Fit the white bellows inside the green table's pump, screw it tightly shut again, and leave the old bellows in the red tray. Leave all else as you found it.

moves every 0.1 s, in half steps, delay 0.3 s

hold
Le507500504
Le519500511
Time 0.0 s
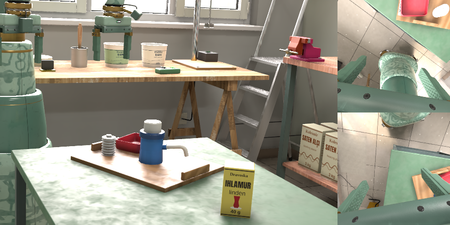C513 R400557618500600500568500573110e333474620 L458558673500600501432500427110e419485731

Le524500514
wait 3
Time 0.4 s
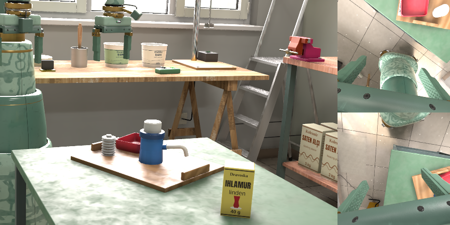C513 R400557618500600500568500573110e333474620 L458558673500600501432501427110e423485733

hold
B501504496
B502511490
B503518484
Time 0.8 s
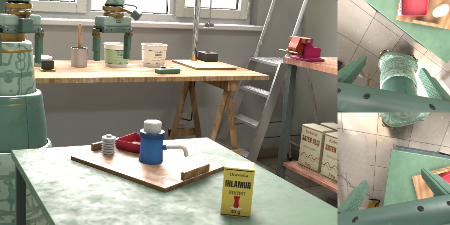C513 R400557618500600500568500573110e333474620 L458558673500600501432500427110e423485733

R502498504 L502500504 B504525478
B506531471
B508537465
B509542461
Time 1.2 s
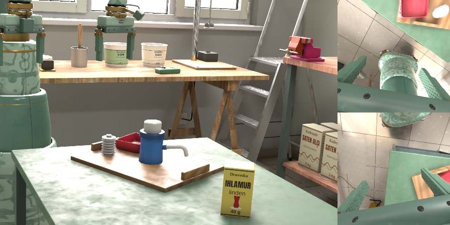C513 R401557621500600500572500570110e335474626 L462558673500600501429501430110e430485735

B509547457
B510551453
B512554450
B513557447
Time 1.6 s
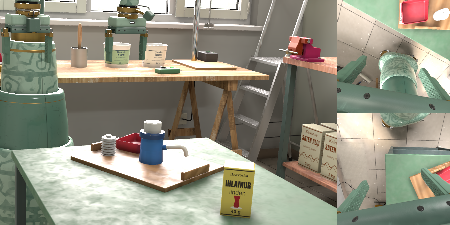C513 R405557628500600500579500561110e340474641 L472558672500600501421501439110e448485737

B513560444
B513561444
B513561444
B513561444
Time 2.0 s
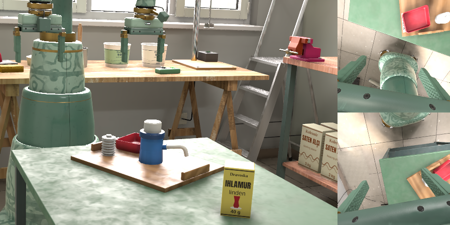C513 R413557636500600500588500547110e351474660 L485558669500600501412501453110e472485737

B513560444
B513558446
B512555450
B511552452
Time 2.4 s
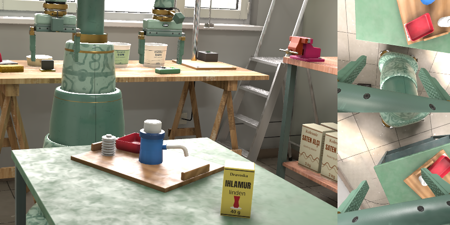C513 R422557644500600500595500531110e365474678 L499558663500600501405500469110e498485733

B510548455
B508542461
B507537466
B506532471
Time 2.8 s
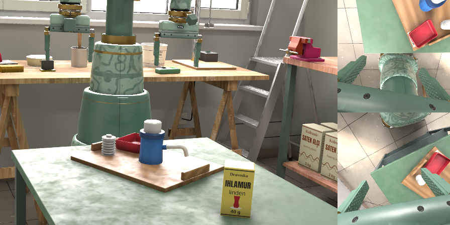C513 R431557649500600500599500516110e380474691 L510558657500600501401500484110e519485725

B505525477
B504519483
B502512489
hold
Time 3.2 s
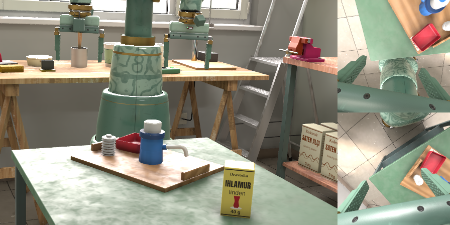C513 R437557652500600500600500507110e389474698 L517558652500600501400500493110e532485719

hold
hold
hold
hold
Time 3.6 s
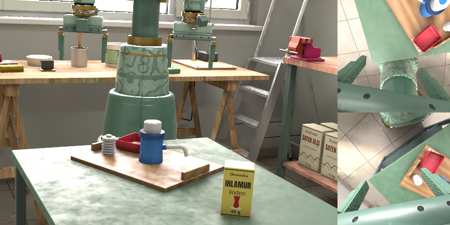C513 R438557652500600500600500505110e392474700 L518558651500600501400500495110e535485718

hold
hold
hold
R500502500 L500502500
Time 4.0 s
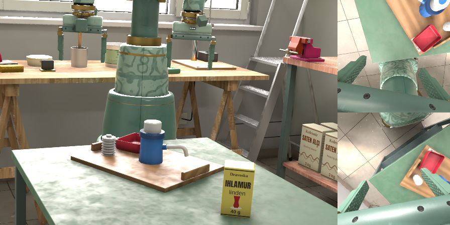C513 R438557652500600500600500505110e392474700 L518558651500600501400500495110e534485718

R502510501e502514504 L500510500e500510500
R502522501e503530506 L502522501e500524500
R499534502e502542508 L501534503e499536502
R500542500e505548508 L500542500e501540498
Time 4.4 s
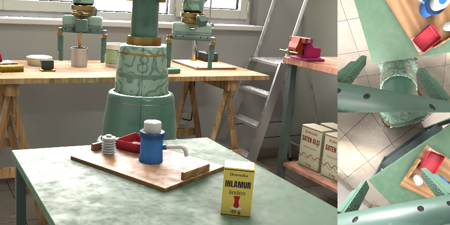C513 R438558652500600500600500505110e392475700 L517559651500600501400500495110e534486718

R502552501e510550506 L500552500e502542497
R502548501e507546504 L500546500e501540498
R500540500e502544504 L500540500e500540500
R500534500e498542503 L499536502e500540500
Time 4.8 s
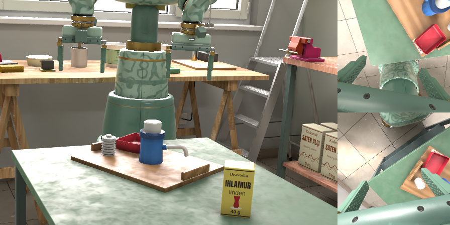C513 R438568652500600500600500505110e393486701 L518569651500600501400501495110e535494718

R500536500e501542503 L499536502e500542500
R499540502e501544503 L500538500e500540500
R499540502e501544503 L500540500e500540500
R500536500e501544503 L500538500e500542500
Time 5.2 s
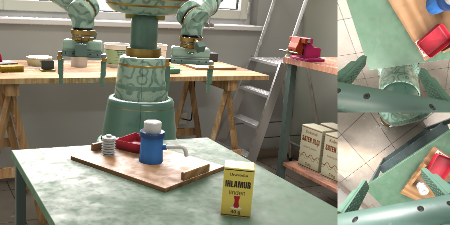C513 R438577652500600500600500505110e394495702 L518577651500600501400501495110e535503718

R502536501e499544502 L500536500e500542500
R502538501e502544501 L499538502e500542500
R500540500e502544501 L501540503e500542500
R500538500e501544503 L502536501e500542500
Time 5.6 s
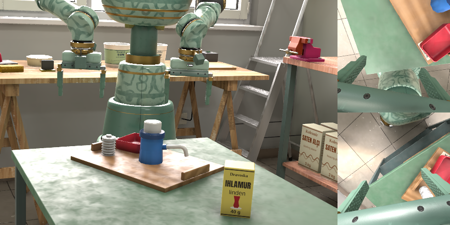C513 R438586652500600500600500505110e394505703 L518586651500600501400500495110e535512718

R500536500e501544503 L500536500e500542500
R500534500e501546505 L500536500e500542500
R500528500e499546506 L500528500e498544503
R500514500e499532506 L500514500e498530503
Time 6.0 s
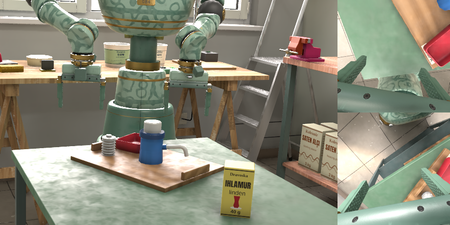C513 R438595652500600500600500505110e394515703 L518595651500600501400500495110e535522718

Re502514504
hold
hold
R502502501
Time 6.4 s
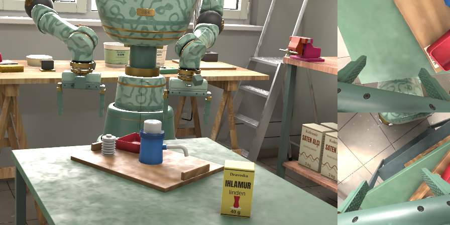C513 R438598652500600500600500505110e394522705 L517599651500600501400500495110e535528719

hold
L500498500
R500498500e496508500 Le499508502
Re491516499 L500498500e497520505
Re488524500 Le493530508
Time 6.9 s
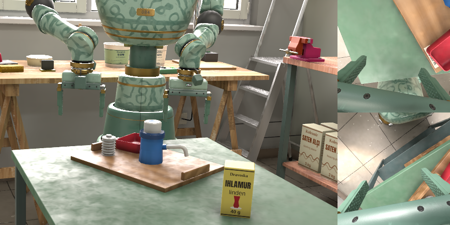C513 R438598652500600500600500505110e394522705 L518599651500600501400501495110e535528719

Re487530499 Le490534508
R499500502e487530499 Le491536507
Re489530498 L499500502e490532506
Re492524498 L502502501e491528504
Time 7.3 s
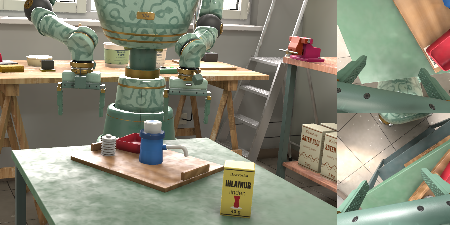C513 R438598652500600500600500505110e392526704 L518598651500600501400500495110e533534720

R499502502 Le495518501
hold
R502500501
hold
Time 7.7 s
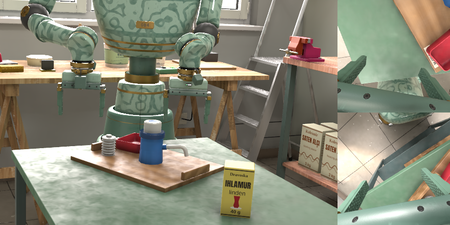C513 R438598652500600500600500505110e390532704 L518599651500600501400500495110e532540721

hold
hold
R509494493500504500476 L500494493500510504464
R521484484500510500500 L498488483501524510500
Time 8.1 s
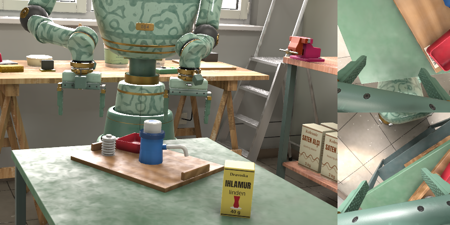C513 R438598652500600500600500505110e390532704 L518599651500600501400500495110e532540721

R539472470500518500500 L500478468500542516500
R553460457500524500500 L502470457498556522500
R562454450500528500500 L501464452496566526500
R565452448500530500500 L500460449494570529500
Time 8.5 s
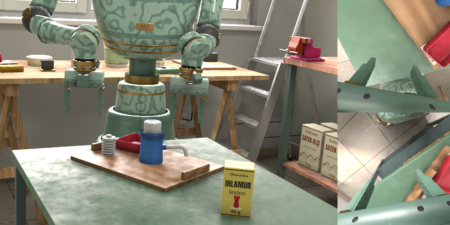C513 R443595648500600500600500497086e395532701 L517596647493600501401493513074e534539717

R564454450500530500500 L501460447489570531500
R564452450500530500500 L501460447484568530500
R565452448500530500500 L501460447482566531500
R564452450500530500500 L501458447479566532500
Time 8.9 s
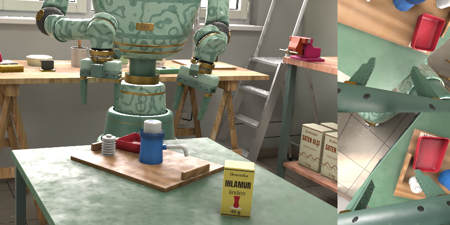C513 R457585637500600500597500474086e410531691 L518588635473596505425476561074e542535704

R564452450498532499500 L499458446473564533500
R564452450498530499500 L501460447471562534500
R564452450498530499500 L502460450469558533500
R564452450500530500500 L502462453468552530500
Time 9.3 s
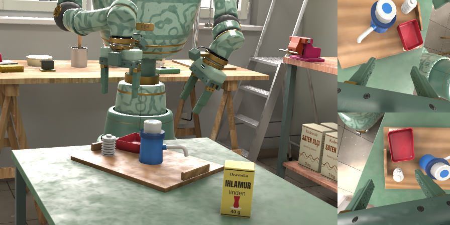C513 R472574626500600501587500451086e426525680 L518579623453588509471476593074e547528691

R560454449500530500500 L501472466475538522500
R555456454498528499500 L499480478482524515500
R541466466498520499500 L499490490
R526478480498512499500 L499496497497502501500
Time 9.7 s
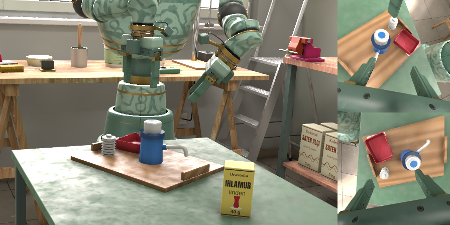C513 R486564614500600501574501432086e442511670 L519571613438578511512495599074e549517678

R511490490 L499500502
hold
R500500500
hold
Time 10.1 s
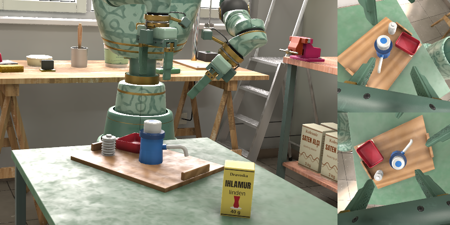C513 R493559609500600501566501425086e449500666 L519569611437577511517500599074e549515677

L502500501
R500508500e503516502 L502510501e498512499
R500524500e509538505 L500524500e501530498
R502542501e512554507 L499540502502500501500e505546499
R502550501e514558508 L500550500e505548499
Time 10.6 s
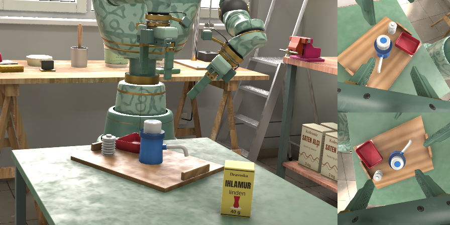C513 R493560609500600500566500425086e449501667 L519570612437577511517500599074e549516677

R502548501e512556507 L500548500e505548499
R502540501e513554505 L499540502e509550501
R500534500e513554505 L500534500e511550502
R500536500e512554507 L502538501e511552502
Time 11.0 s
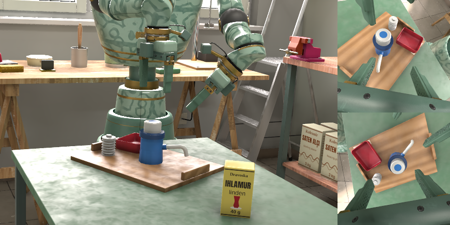C513 R493571609500600501566500425086e452514668 L519581612436576512517499599074e550527677

R501538503e509556505 L499538502e512552503
R499536502e504554500 L499536502e515550502
R500534500e503552499 L500532500e519548500
R500526500e504554500 L500524500e523548500
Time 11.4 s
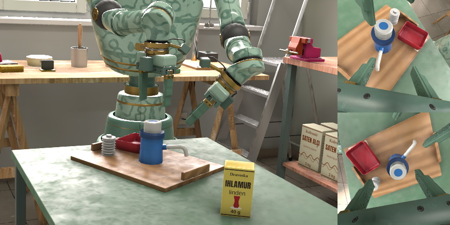C513 R493579609500600501566500425086e454526670 L519590612437576511517499599074e552538677

Re504536500 L500508500e523530500
Le513508501
R501496503
hold
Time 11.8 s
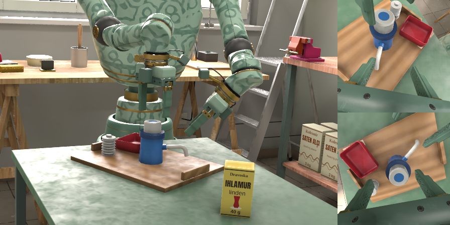C513 R493585609500600501566500425086e455537670 L519595611437577512517499599074e557548677

hold
R497500494500510500500 L500500488498498499471
R496500486500520500500e487490483 L499502474498496499500
R496508484499522502500e479486476 L496506463500494500500
